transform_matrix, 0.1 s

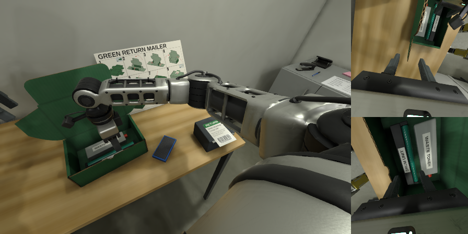R 466 -46 938, 1 0 -100, 100 -4 1, 52. L 590 147 1101, -1 -21 -98, -100 5 0, 50. Base. Head -36 45. Camera 106 -48 1352, 57 -42 -71, -59 -81 0
right matrix: 0.040 0.999 0.006 0.466 0.999 -0.040 0.000 -0.046 0.000 0.006 -1.000 0.938; gripper: 0.052
left matrix: -0.054 -0.998 -0.010 0.590 -0.977 0.055 -0.207 0.147 0.207 -0.002 -0.978 1.101; gripper: 0.050
base: 0.000 0.000 0.000
head: -0.629 0.786

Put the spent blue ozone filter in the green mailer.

right matrix: 0.014 1.000 0.006 0.450 1.000 -0.014 0.000 -0.080 0.000 0.006 -1.000 0.965
left matrix: -0.054 -0.998 -0.010 0.590 -0.977 0.055 -0.206 0.147 0.207 -0.002 -0.978 1.101
